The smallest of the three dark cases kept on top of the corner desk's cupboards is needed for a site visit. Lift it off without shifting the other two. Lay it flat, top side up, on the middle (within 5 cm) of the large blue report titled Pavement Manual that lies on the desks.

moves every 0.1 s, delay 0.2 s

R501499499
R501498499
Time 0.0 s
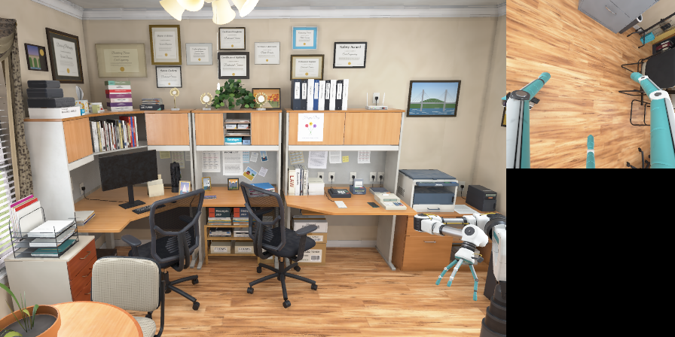C514 R743735608456581463413470538175t500404700i583548700m417548700e759698722

R501494498e502501500
R501489498e504499499
R501483498e506495498
R501478498e507489499
R501473499e508485499
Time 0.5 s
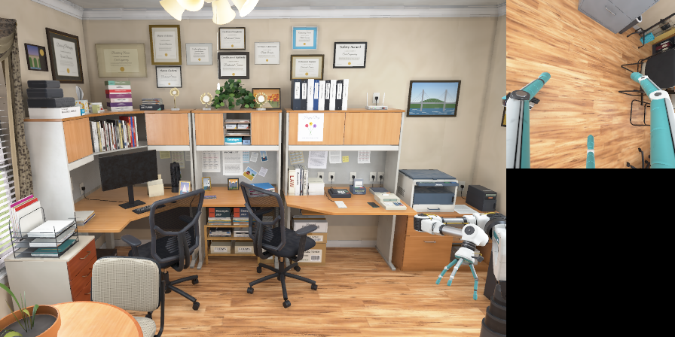C514 R743733608456581462413470538175t500404700i583548700m417548700e760698721

R500468499e508481498
R500467499e508480498
R500470499e507479499
R500474499e507480500
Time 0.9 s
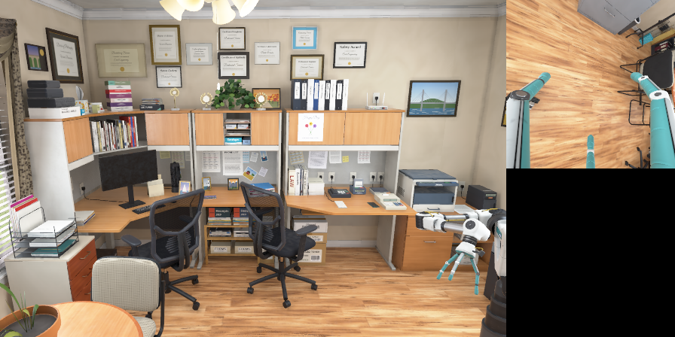C514 R744724608456581462413470538175t500404700i583548700m417548700e762692721

R500474499e506479500
R500476499e506480500
R501477498e506481500
R501475499e506479500
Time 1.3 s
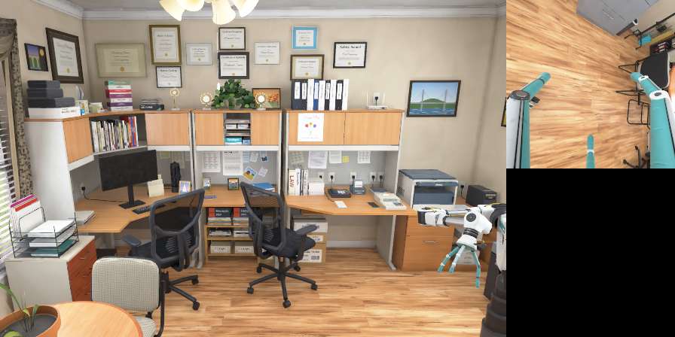C514 R743715608456581462413470538175t500404700i583548700m417548700e764685720

R501472498e505478500
R500472499e505478500
R500473499e504478500
R500476499e504480500
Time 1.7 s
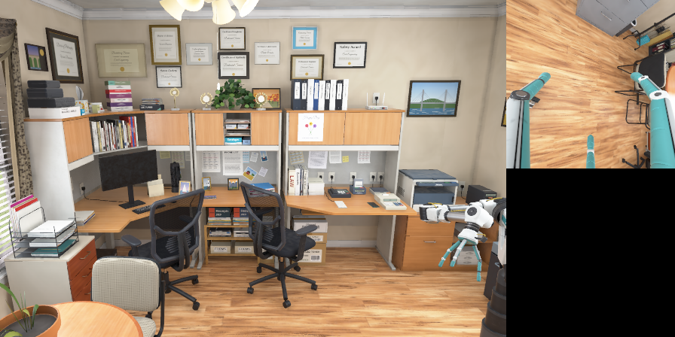C514 R744707608456581462413470538175t500404700i583548700m417548700e766678720

R500476498e504480500
R500474498e504479499
R500470498e503476499
R501471499e503477499
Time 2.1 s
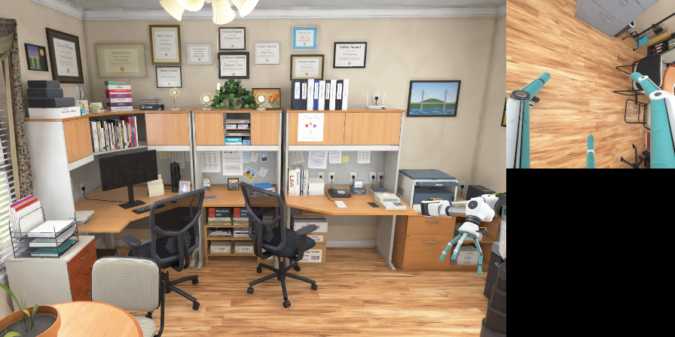C514 R743699608456581462413470538175t500404700i583548700m417548700e767671720

R501471499e502478499
R501476499e502481499
R500477498e502482499
R500477498e502481499
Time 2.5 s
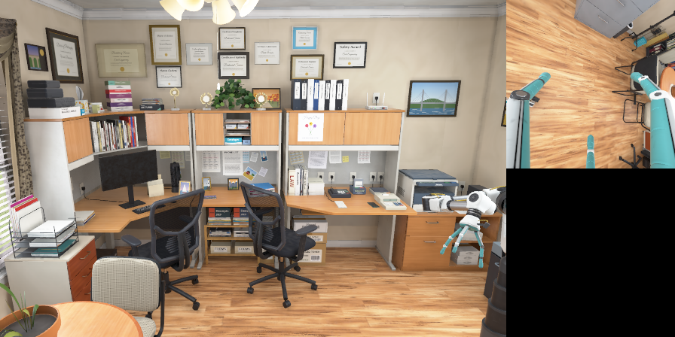C514 R743690608456581462413470538175t500404700i583548700m417548700e767664719

R500474498e502480498
R501473499e502480498
R501473499e502481498
R501473499e502481498
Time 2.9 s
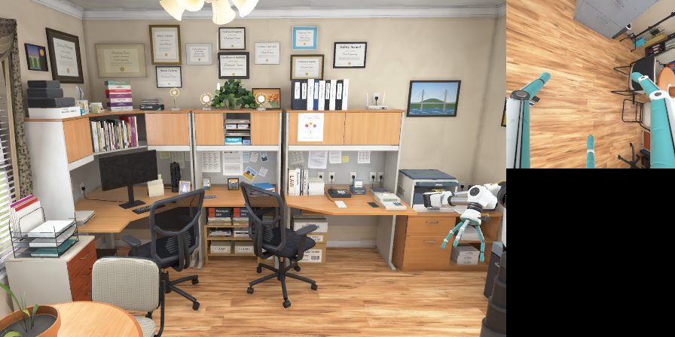C514 R743682608456582463413470538175t500404700i583548700m417548700e768658719

R500473498e502481497
R500475498e502482497
R500478498e503486498
R501484498e503491498
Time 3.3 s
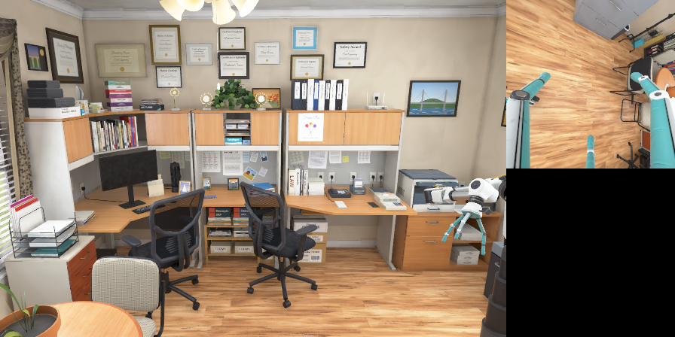C514 R743673608456581462413470538175t500404700i583548700m417548700e769651718

R501489498e503498497
Re502502497
hold
hold
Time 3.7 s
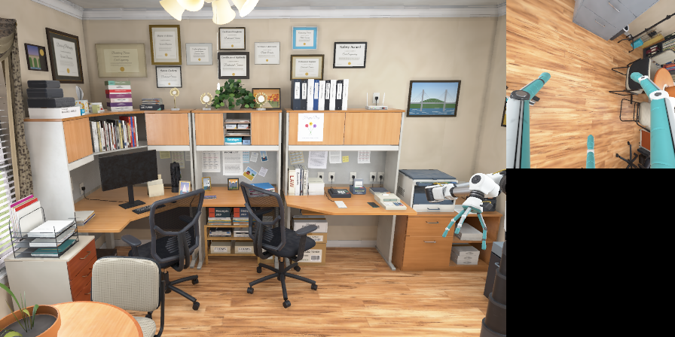C514 R743668608456581462413470538175t500404700i583548700m417548700e769650717

hold
B501500500
B505500500
B510501500
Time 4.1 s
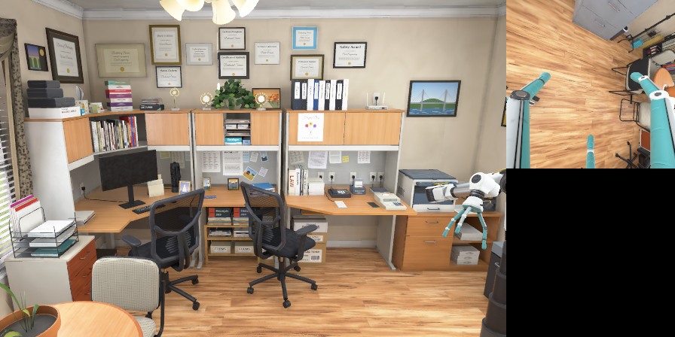C514 R743668608456581462413470538175t500404700i583548700m417548700e769650716

B516501500
B521501501
B527501501
B532502501
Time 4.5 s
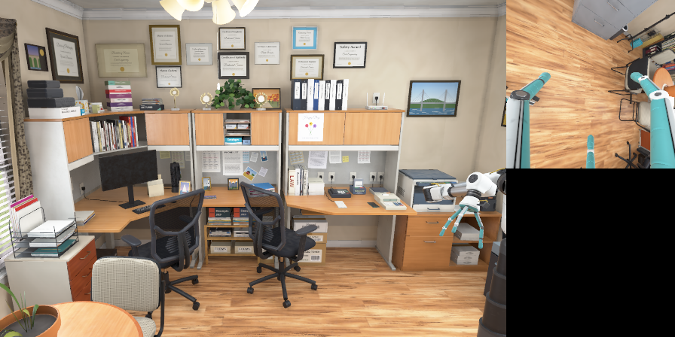C514 R738668610456581462413470538175t500404700i583548700m417548700e764650718

B537502501
B542502501
B547502501
B551503501
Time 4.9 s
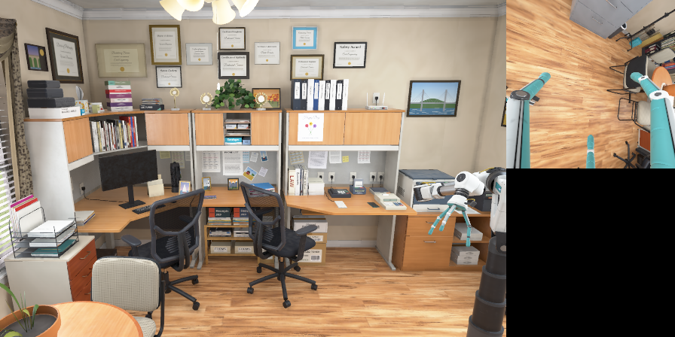C514 R725668615456581462412470538175t500404700i583548700m417548700e750650724

B555503502
B560504502
B563504502
B566504502
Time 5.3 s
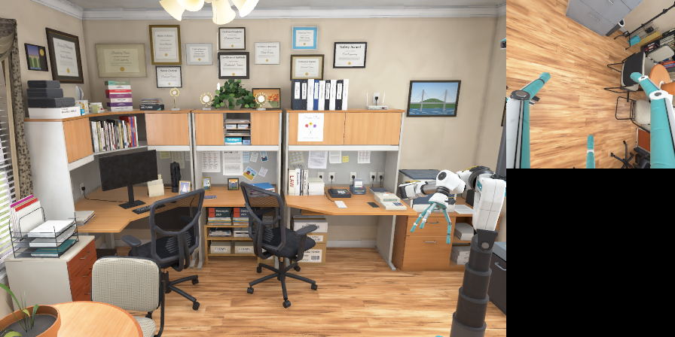C514 R704668623456581462412470538175t500404700i583548700m417548700e729650731

B569503502
B572503502
B574504502
B576504502
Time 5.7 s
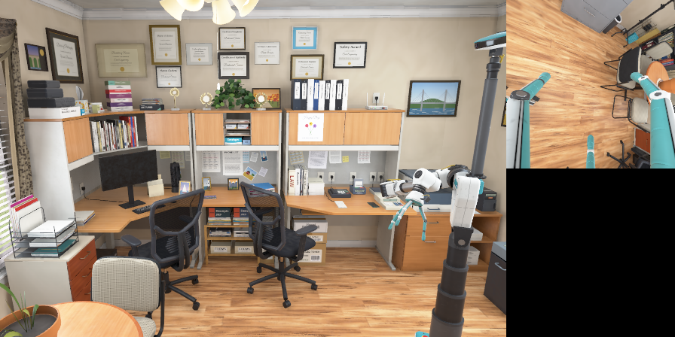C514 R678668632456581462412470537175t500404700i583548700m417548700e703650741

B578504502
B579504502
B579505502
B579505502
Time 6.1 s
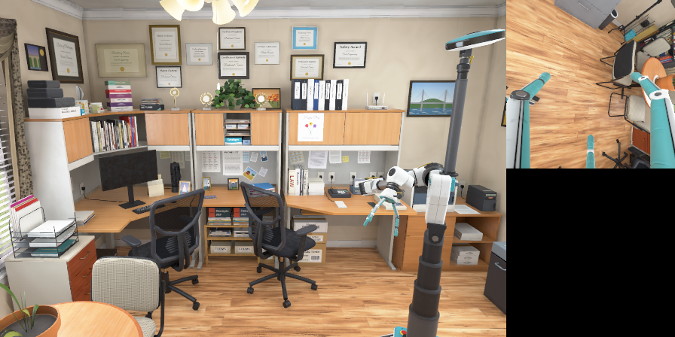C514 R649668643456581462412470537175t500404700i583548700m417548700e673650752

B579505502
B579504502
B579504502
B577504502
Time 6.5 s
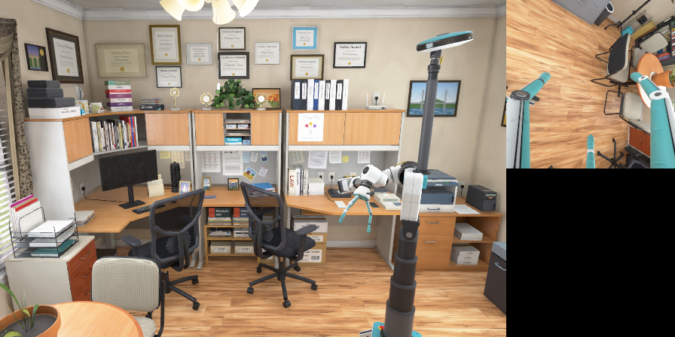C514 R619668654457581461412470536175t500404700i583548700m417548700e642650763

B575504502
B573504502
B571504502
B568504502
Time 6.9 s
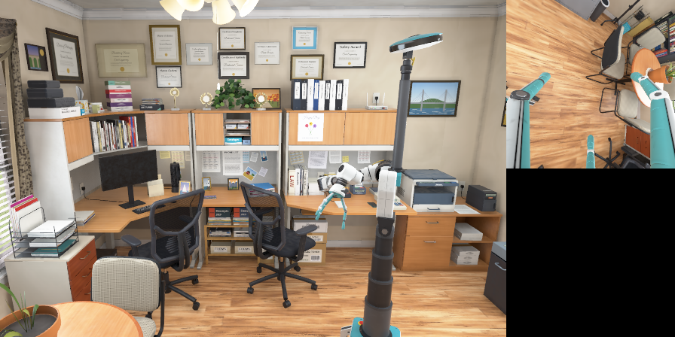C514 R590668665457581461411470536175t500404700i583548700m417548700e613650774

B565503502
B561503502
B557503502
B553503501
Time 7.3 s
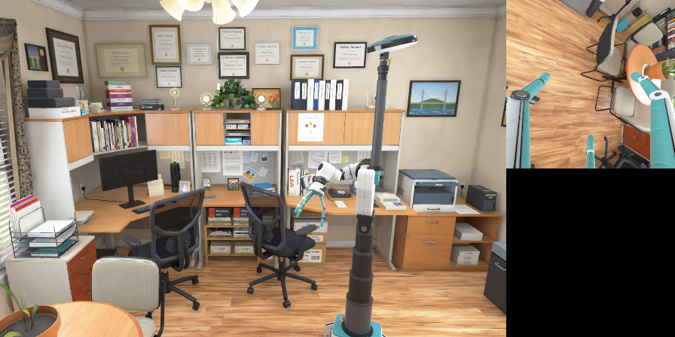C514 R565668673457582461411470535175t500404700i583548700m417548700e587650782

B549503501
B545503501
B540502501
B535502501
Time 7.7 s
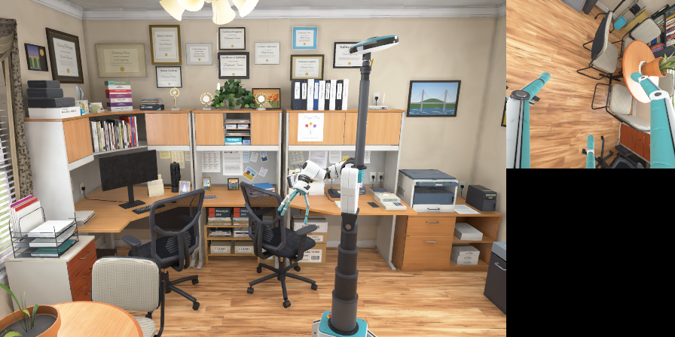C514 R546668680457581461411470535175t500404700i583548700m417548700e568650789

B530501501
B524501501
B519501501
B513501500
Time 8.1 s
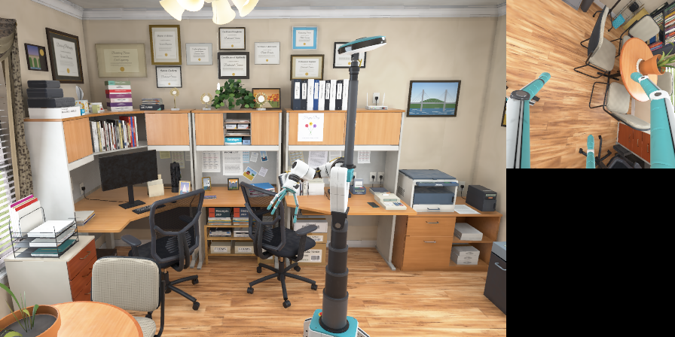C514 R534668684458582461411470535175t500404700i583548700m417548700e556650793

B508501500
hold
B504500501
B509499502
